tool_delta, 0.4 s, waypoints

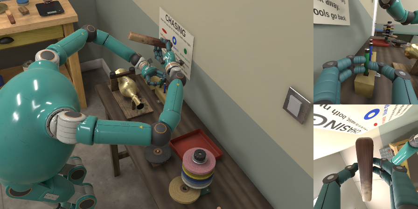R 24 769 1357, -33 -24 91, -38 92 11, 26, tips 0 -22 145, 12 21 146, -12 21 146. L 35 1015 1375, 59 12 -80, -80 1 -59, 2, tips 0 11 129, 12 -8 130, -12 -8 130. Base. Camera 1092, 1 64 76, 100 -1 0

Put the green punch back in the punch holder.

R500500500500500500485t500530486i500473488m500475490 L503500499500501500508t500505501i500496500m500495500
